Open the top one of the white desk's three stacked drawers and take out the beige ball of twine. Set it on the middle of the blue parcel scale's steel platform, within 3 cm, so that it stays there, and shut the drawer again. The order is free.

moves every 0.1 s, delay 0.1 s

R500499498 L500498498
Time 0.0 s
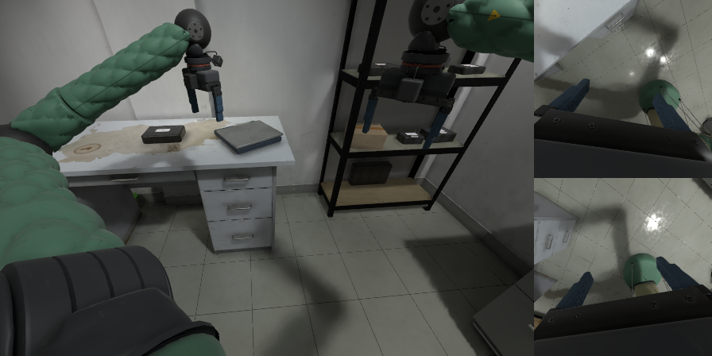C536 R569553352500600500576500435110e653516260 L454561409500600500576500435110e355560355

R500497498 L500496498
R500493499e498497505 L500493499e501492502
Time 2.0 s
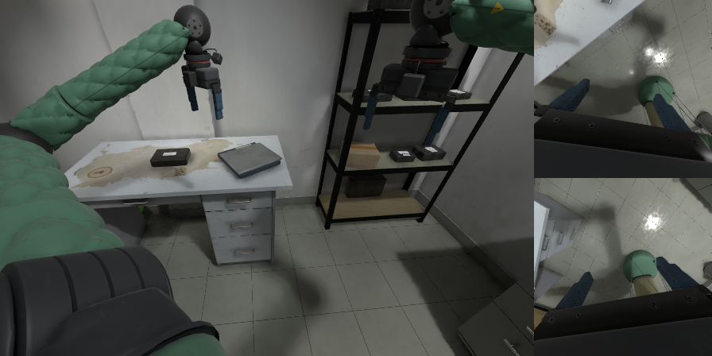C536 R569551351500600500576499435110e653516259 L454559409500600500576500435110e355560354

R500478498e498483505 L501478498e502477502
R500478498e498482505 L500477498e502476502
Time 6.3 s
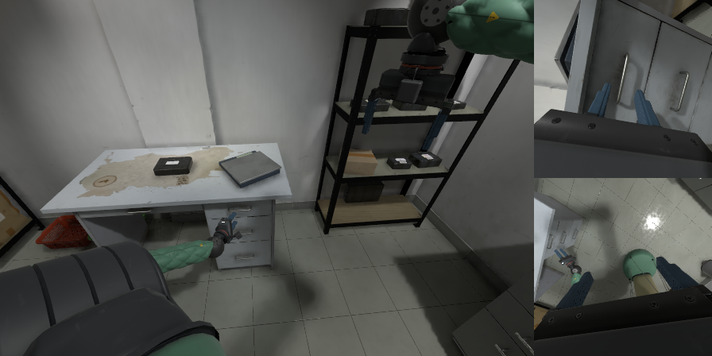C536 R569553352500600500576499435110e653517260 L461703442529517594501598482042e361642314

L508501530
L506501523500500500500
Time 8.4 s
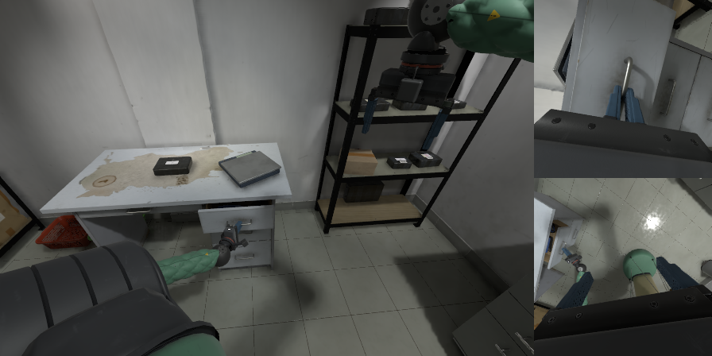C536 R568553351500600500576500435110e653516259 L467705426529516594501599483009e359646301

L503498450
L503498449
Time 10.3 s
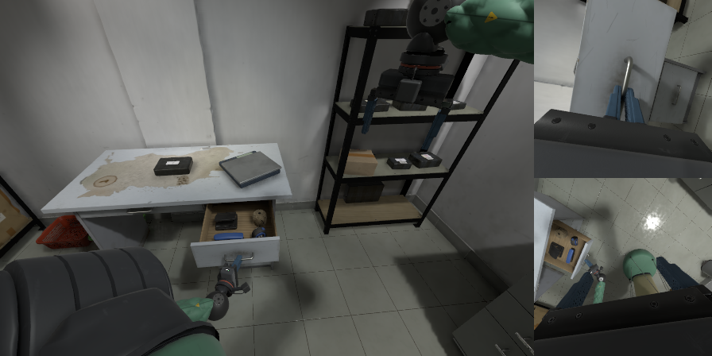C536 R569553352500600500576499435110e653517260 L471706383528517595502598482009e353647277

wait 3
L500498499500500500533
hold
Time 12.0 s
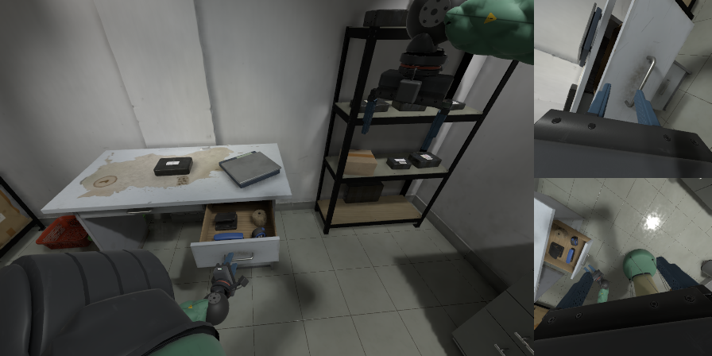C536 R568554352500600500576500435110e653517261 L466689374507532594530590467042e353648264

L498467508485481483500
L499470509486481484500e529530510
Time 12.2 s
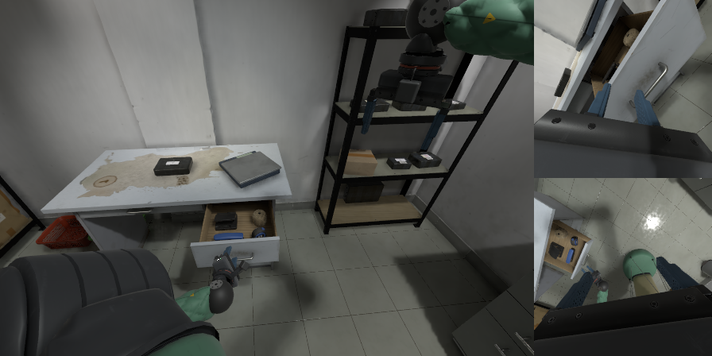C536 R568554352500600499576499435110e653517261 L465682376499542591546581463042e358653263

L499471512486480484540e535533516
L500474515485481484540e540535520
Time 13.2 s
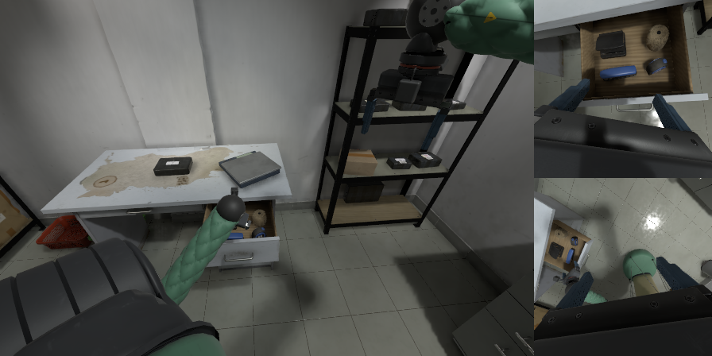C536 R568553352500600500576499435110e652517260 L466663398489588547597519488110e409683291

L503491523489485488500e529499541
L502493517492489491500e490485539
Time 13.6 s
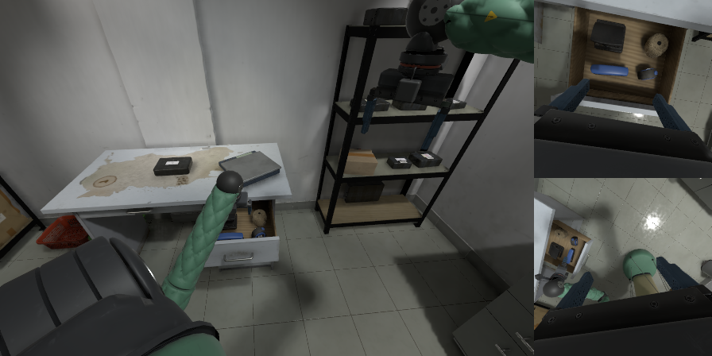C536 R568553352500600500576500435110e652516260 L466660407496595532600502505110e409680305

Le491493509
hold
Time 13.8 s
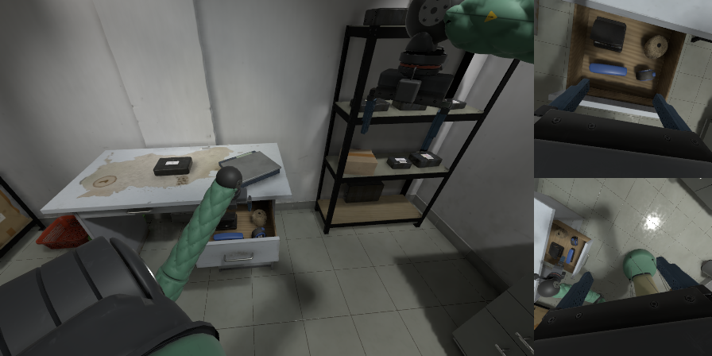C536 R568553352500600500576499435110e653516260 L467660408497595530600501508110e407678307

hold
hold
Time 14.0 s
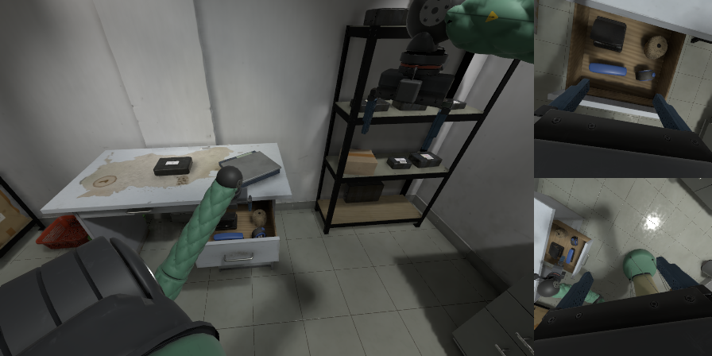C536 R568553352500600500576500435110e653517260 L467660408497595530600501508110e407678307

hold
hold
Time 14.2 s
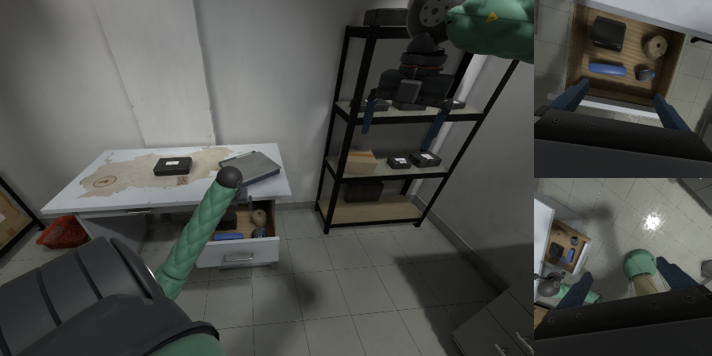C536 R568554352500600500576500435110e652516260 L467660408497595530600501508110e407678307

L498497498
L499497497
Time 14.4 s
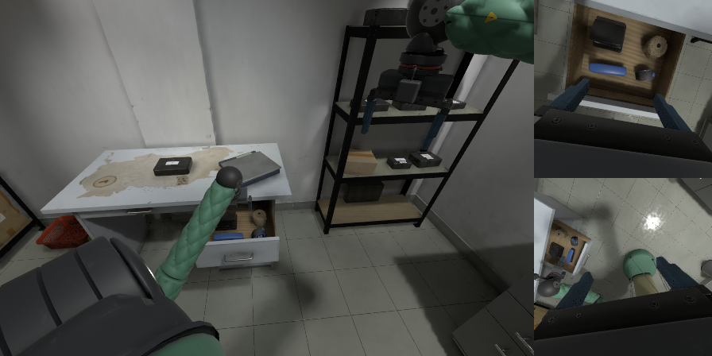C536 R568554352500600500576499435110e653516260 L467660408497595530600501508110e407678307

hold
hold
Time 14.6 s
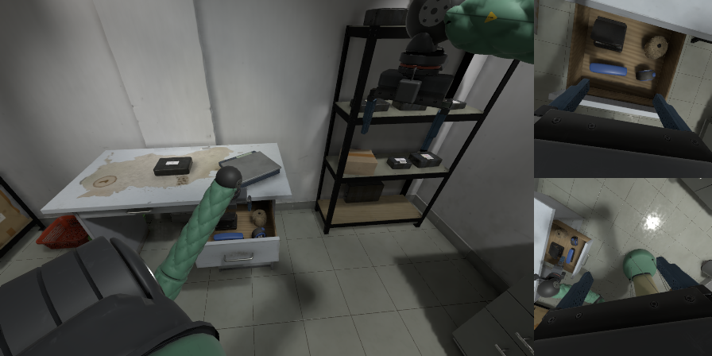C536 R568553352500600500576499435110e653516260 L467659407497595530600501508110e407678307

L500498499
Le496497505
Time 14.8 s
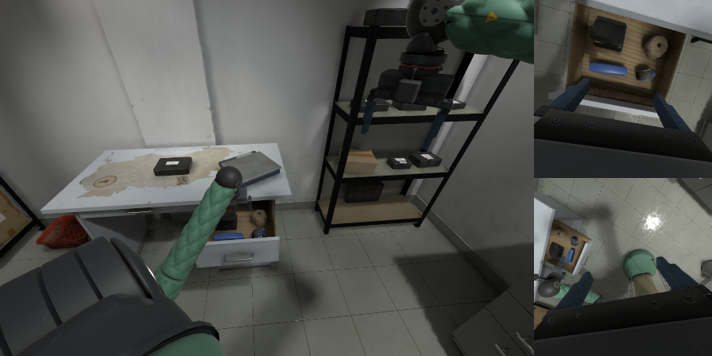C536 R568553352500600500576499435110e653516260 L467659407497595530600501508110e407678307

Le483490509
Le472484512
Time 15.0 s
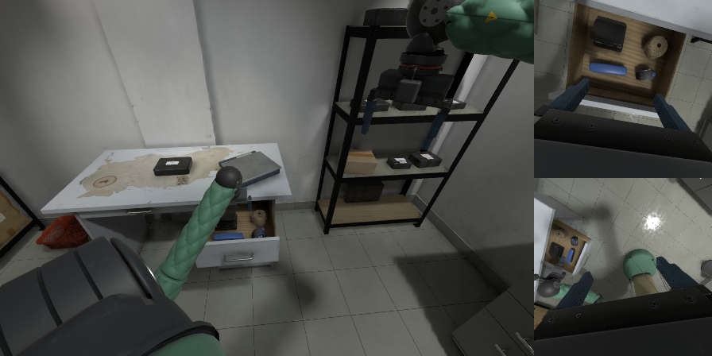C536 R568553352500600500576499435110e652516260 L467659407497595530600501507110e404676308

Le468479515
L500498499e469478515
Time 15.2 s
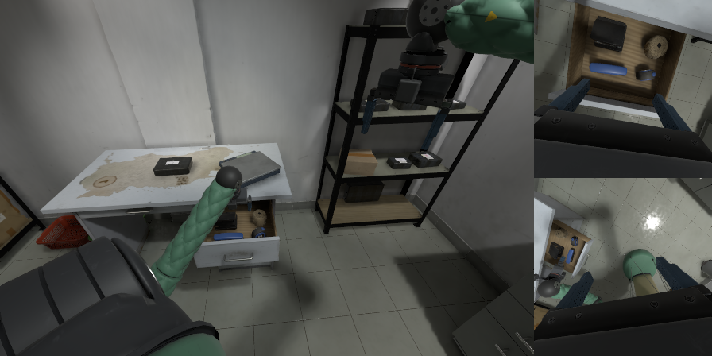C536 R568553352500600500576499435110e653516260 L466659407497595530600501508110e396672310

Le470476515
Le470475515
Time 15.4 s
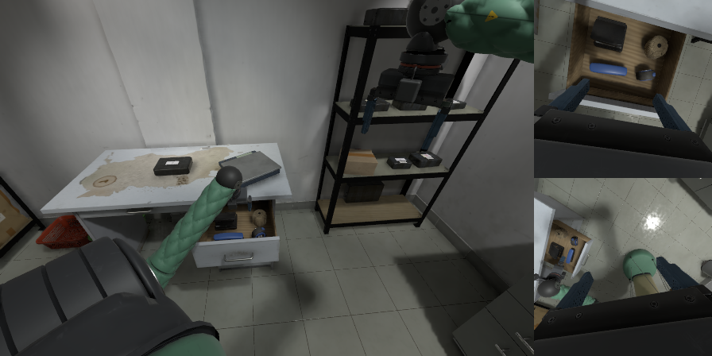C536 R568553352500600500576499435110e653516260 L467659408497595530600501508110e390667313

Le471474515
Le472472516
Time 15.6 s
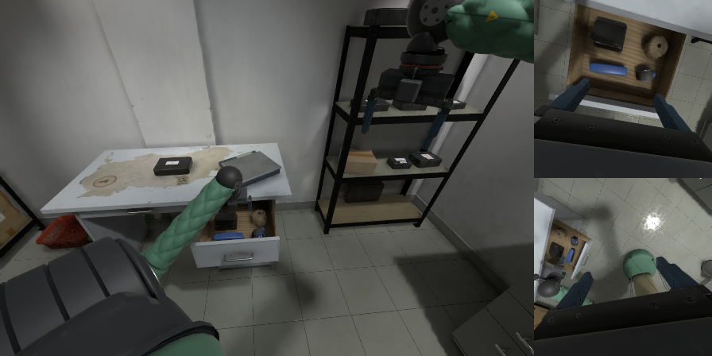C536 R568553352500600500576499435110e653516260 L467659408496595530600501508110e383661316

Le474471516
Le474470517
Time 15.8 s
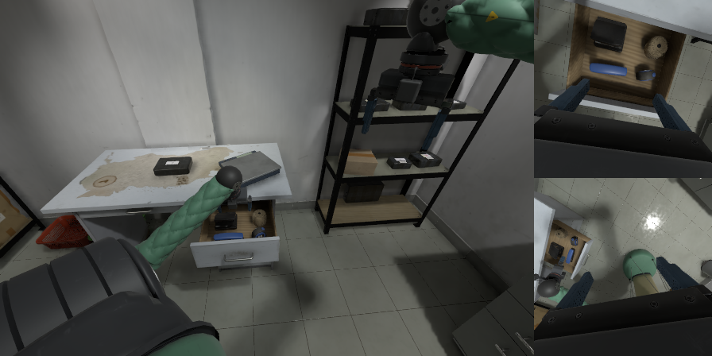C536 R568553352500600500576499435110e653516260 L467659407497595530600501508110e377655319

Le476469517
Le481473515
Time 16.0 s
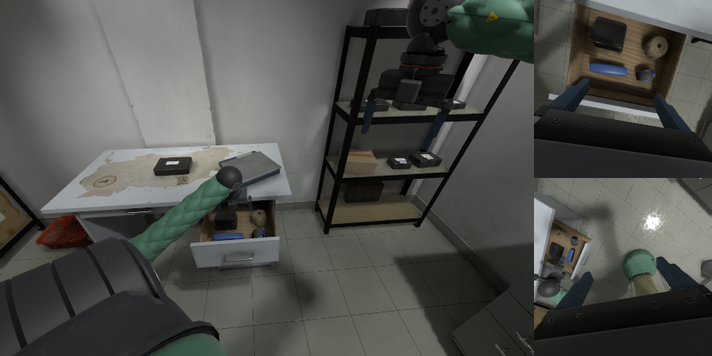C536 R568553352500600500576499435110e653516260 L467659407497595530600501508110e372649322

hold
hold
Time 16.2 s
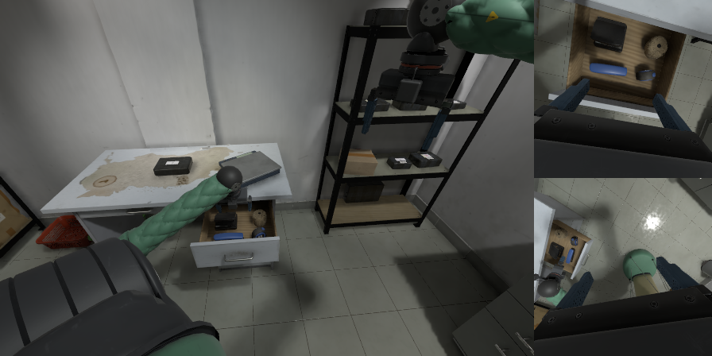C536 R568553352500600500576499435110e653517260 L467659407497595530600501508110e369645323

hold
L503504504501503499480
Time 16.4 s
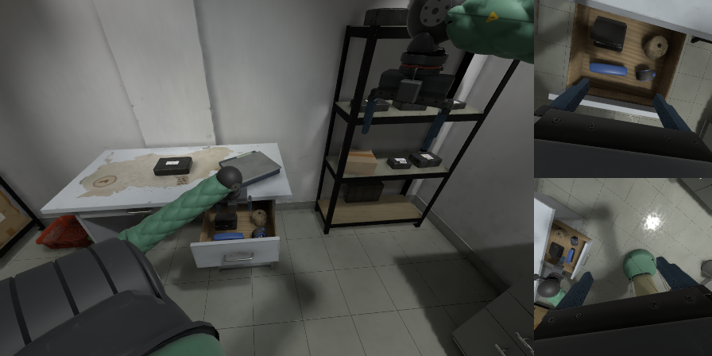C536 R568553352500600500576499435110e653517260 L467659407497595530600501508110e369645323

L506511509503506499500
L510518515504510499500
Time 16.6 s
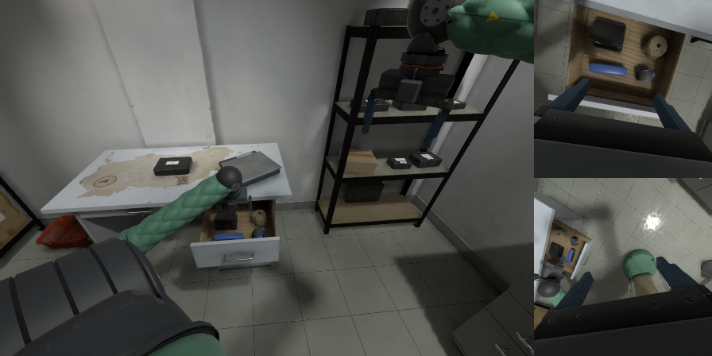C536 R568553352500600500576500435110e653517260 L468661409498595531600500505110e369645323

L512523520505512499500
L514527523506514498500
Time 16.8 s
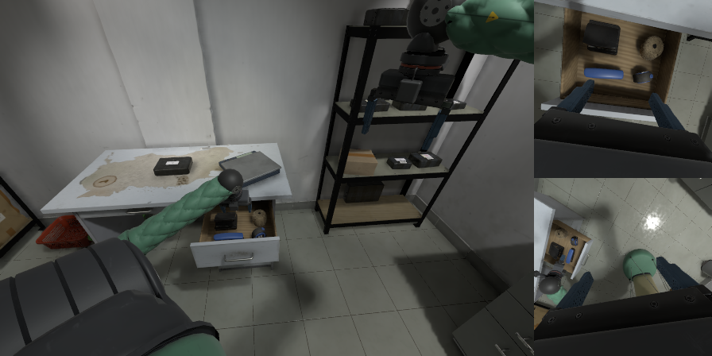C536 R568553352500600500576499435110e653517260 L470666413501594534600500497090e370645324

L516530525507516498500
L517531526507516498500
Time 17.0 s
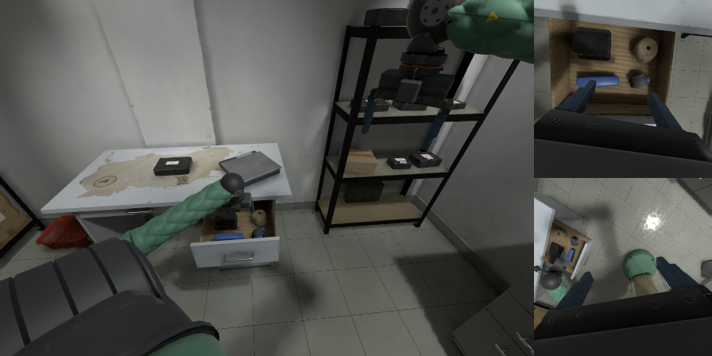C536 R568553352500600500576499435110e653517260 L473672418506593537599499487090e370645324

L516530526508516498500
L516530526508516498500
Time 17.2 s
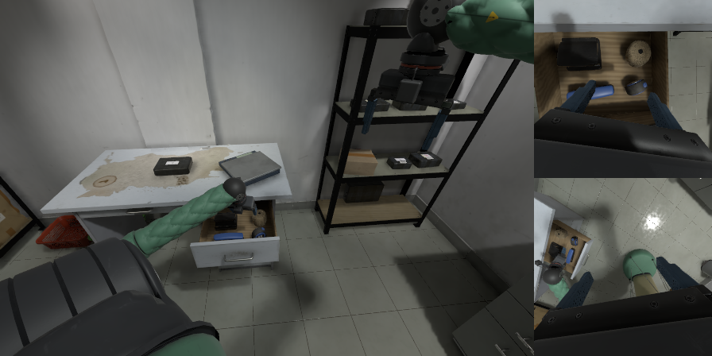C536 R568553351500600500576499435110e653517260 L477679423512591541597498475090e371646325

L516528524507516498500
L514525521506514498500
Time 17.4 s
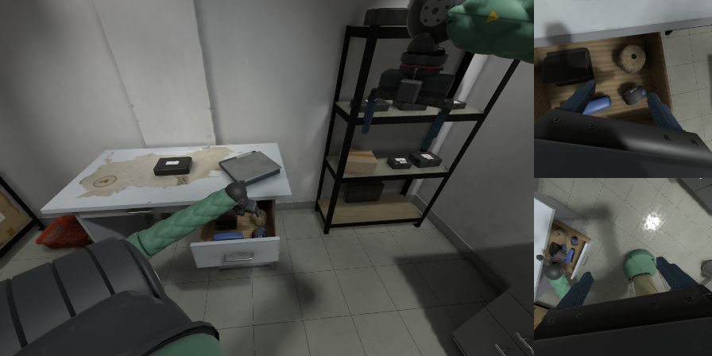C536 R568553351500600500576499435110e653516260 L480686429518588544593499464090e373646326

L512521517505511498500
L508514512504508498500
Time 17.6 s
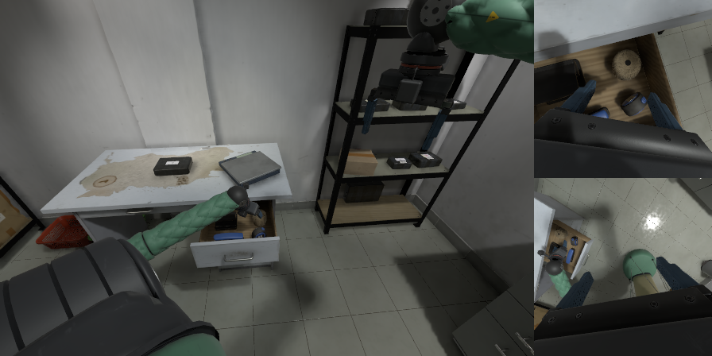C536 R568553351500600500576499435110e653516259 L483691433523586545589499455090e374647327

L506509508503506499500
hold
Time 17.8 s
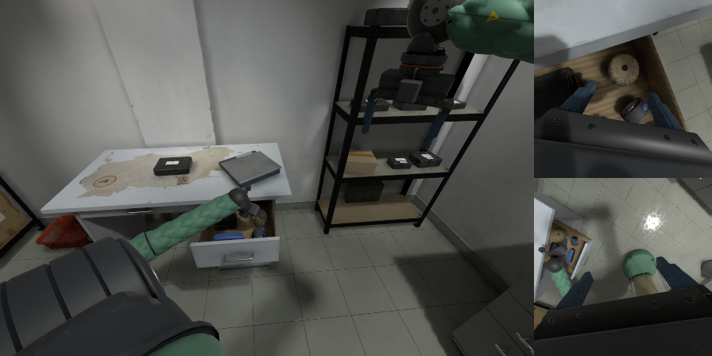C536 R568553351500600500576499435110e653516259 L485694436527585545587499450090e375647328

L501499501
L500498499
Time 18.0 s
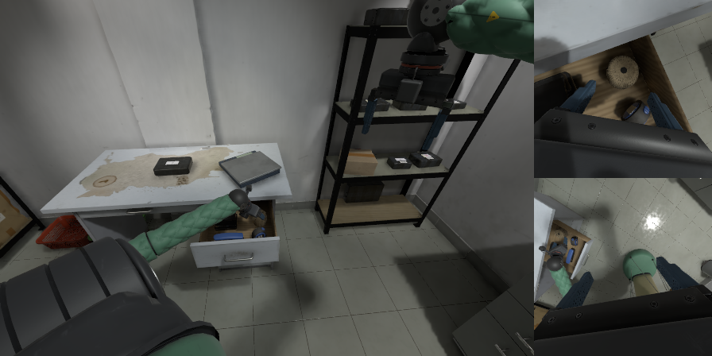C536 R568553351500600500576499435110e653516259 L485695437527585546586500449090e375647328

hold
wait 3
L501497499
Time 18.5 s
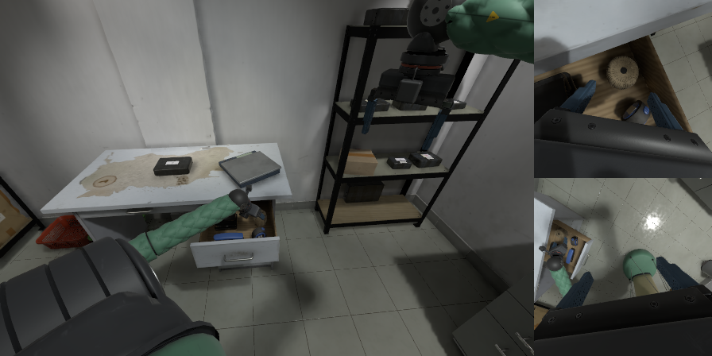C536 R568553351500600500576499435110e653516259 L485695437527585546586500449090e375647328

hold
L501498499
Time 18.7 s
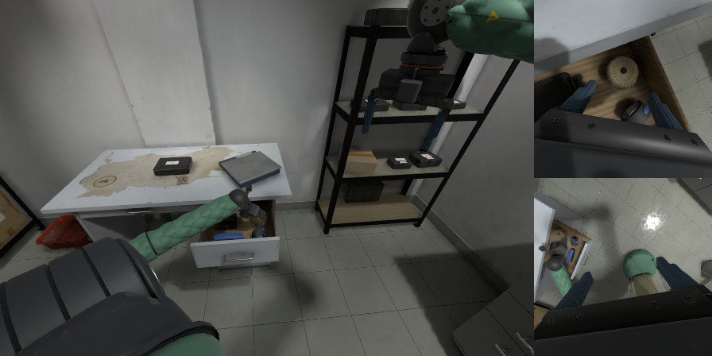C536 R568553351500600500576499435110e653516259 L485695437527585546586500449090e375647328

hold
hold
L502504504
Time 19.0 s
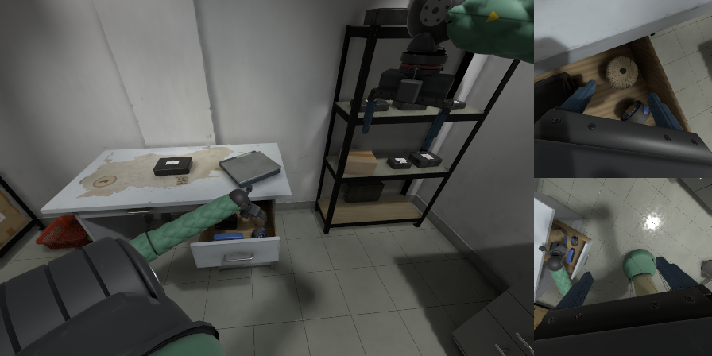C536 R568553351500600500576499435110e653516259 L486695437527585546586500449090e375647328

L505512509
L507520513
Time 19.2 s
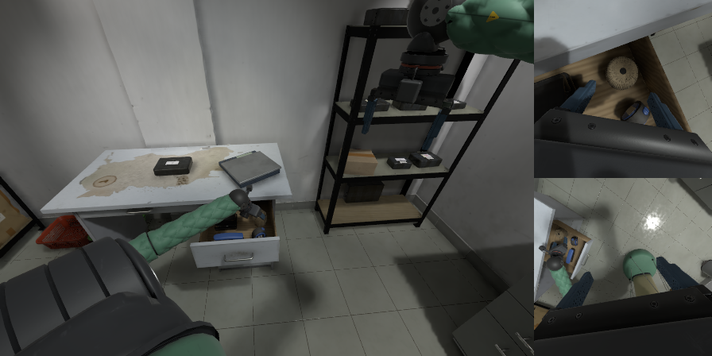C536 R568553351500600500576499435110e653516260 L486697438528585546586500449090e377649329

L508523515
L509523514
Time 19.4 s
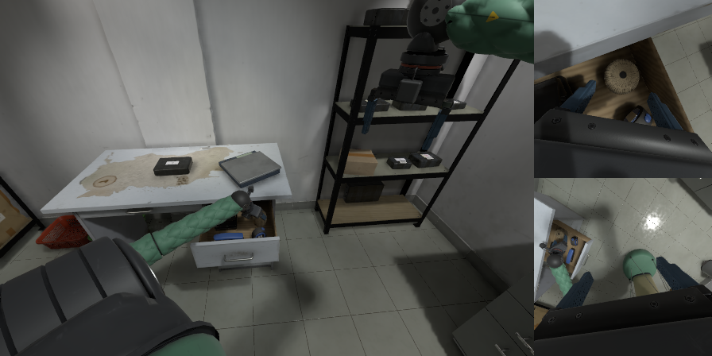C536 R568553351500600500576499435110e653516260 L488702441527585546586500449090e381651330

L508521512
L506516509
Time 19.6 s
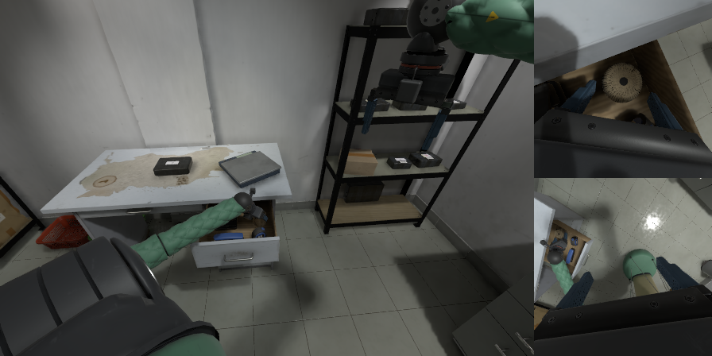C536 R568553351500600500576499435110e653516259 L490707444527585546586500449090e385653331

L505511508
L503509505
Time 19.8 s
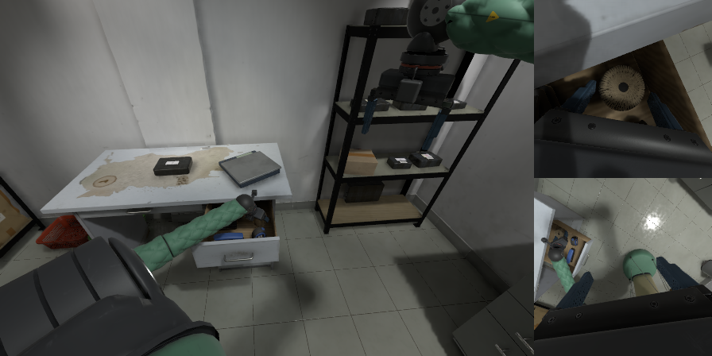C536 R568553351500600500576499435110e653516259 L491711446527585546586500449090e387654332

L503508503
L502504502
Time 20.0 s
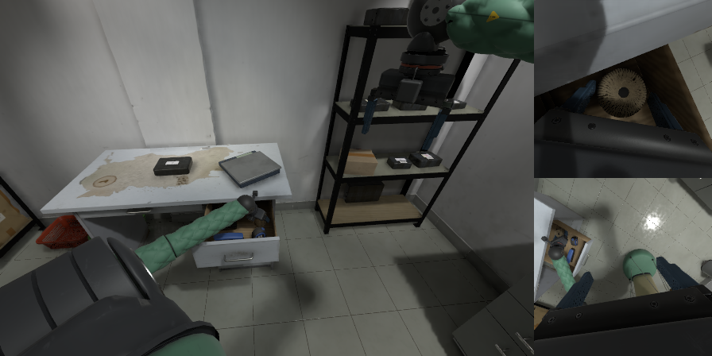C536 R568553351500600500576499435110e653516259 L491713448527585546586500449090e389655332

hold
hold
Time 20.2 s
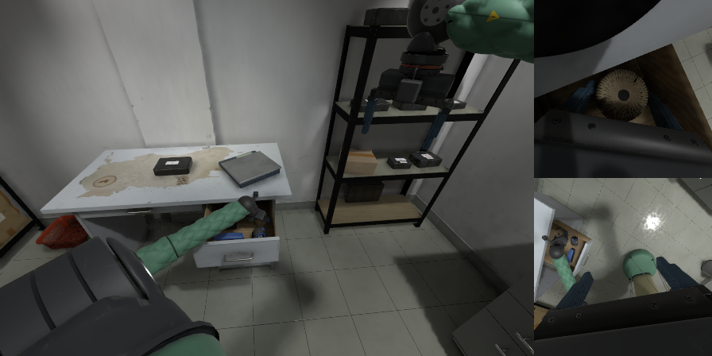C536 R568553351500600500576499435110e653516259 L492714448528585546586500449090e389656332

L499497499500500500460
L500497499500500500460
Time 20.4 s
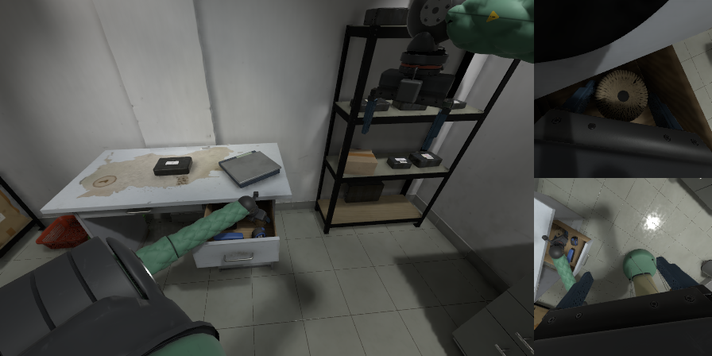C536 R568553351500600500576499435110e653516259 L492714448528585546586500449090e389655332

L500498499500500500460
L500498499500500500490
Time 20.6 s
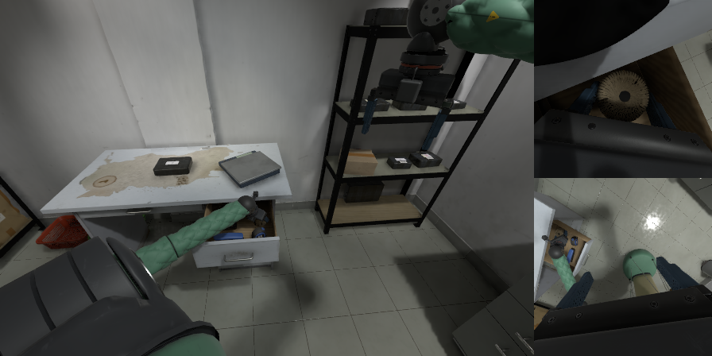C536 R568553351500600500576499435110e653516259 L492714448528585546586500449072e389655332

L499497498500500500490
L497491495501500500490
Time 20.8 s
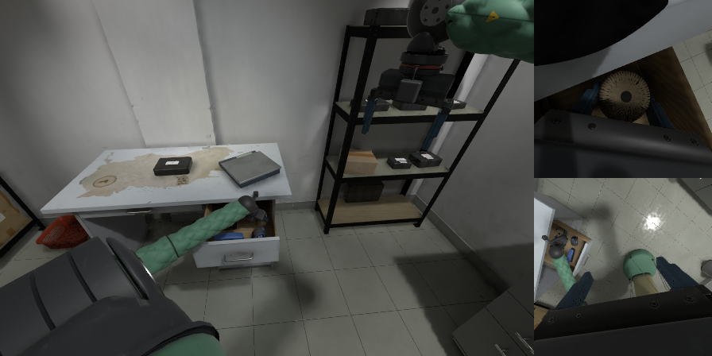C536 R568553351500600500576499435110e653516259 L492714448528585545586499449071e389655332

L495483491
L493476487
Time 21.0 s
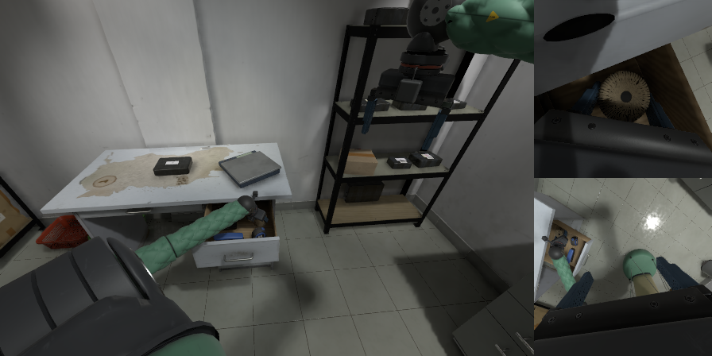C536 R568553351500600500576499435110e653516259 L491711446528584546586500449071e387654331

L492471483
L490467481
